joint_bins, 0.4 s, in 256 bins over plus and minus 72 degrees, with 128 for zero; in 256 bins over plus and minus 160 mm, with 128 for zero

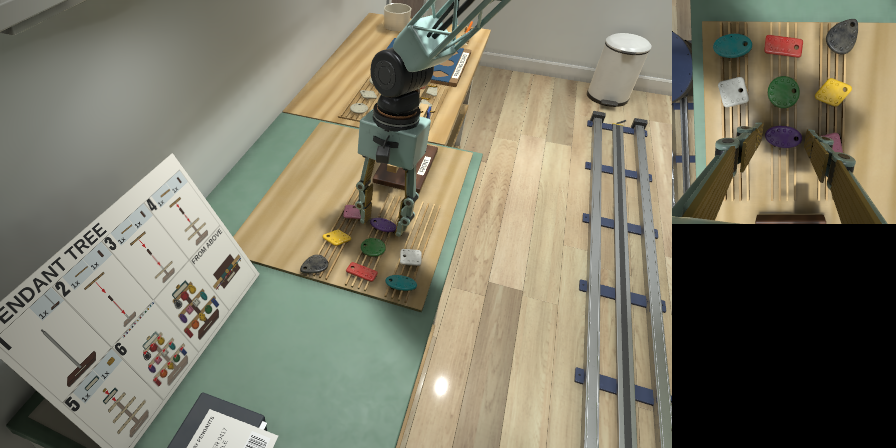R joints 10 49 94 7 38 70, 854 -122 890, -1 8 -100, 100 7 0, 73. Torso joints 160. Base. Camera 479 644 1656, 40 -61 -68, -84 -55 0

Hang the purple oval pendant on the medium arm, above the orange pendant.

128 128 128 128 128 128 85 128 128 128 128
